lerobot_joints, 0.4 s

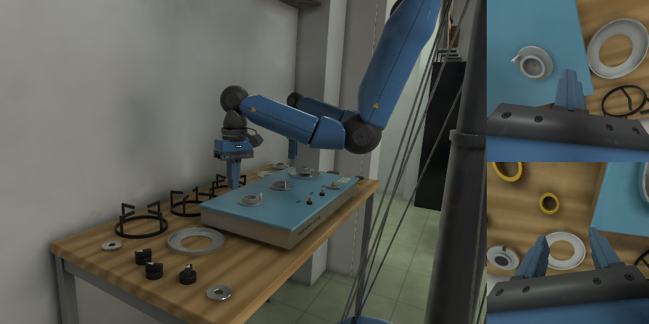R joints 14 7 100 0 -107 -21, 461 -313 117, 0 0 -100, -11 99 0, 62. L joints 9 10 100 0 -109 -48, 487 276 137, 1 0 -100, 63 77 0, 0. Torso joints 775. Base. Camera 143 1095 394, 35 -91 -22, -93 -36 2
{"right_j1.pos": 14.3, "right_j2.pos": 6.6, "right_j3.pos": 100.3, "right_j4.pos": 0.1, "right_j5.pos": -106.7, "right_j6.pos": -20.6, "right_grip.pos": 65, "left_j1.pos": 8.6, "left_j2.pos": 9.9, "left_j3.pos": 99.6, "left_j4.pos": 0.2, "left_j5.pos": -109.2, "left_j6.pos": -47.7, "left_grip.pos": 0, "t1.pos": 775.4, "forward.pos": 0.0, "left.pos": 0.0, "turn_left.pos": 0.0}

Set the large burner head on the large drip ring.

{"right_j1.pos": 25.5, "right_j2.pos": 16.6, "right_j3.pos": 82.0, "right_j4.pos": 2.3, "right_j5.pos": -94.7, "right_j6.pos": -29.6, "right_grip.pos": 65, "left_j1.pos": 19.2, "left_j2.pos": 17.3, "left_j3.pos": 82.6, "left_j4.pos": 0.1, "left_j5.pos": -99.9, "left_j6.pos": -38.4, "left_grip.pos": 25, "t1.pos": 775.4, "forward.pos": 0.0, "left.pos": 0.0, "turn_left.pos": 0.0}
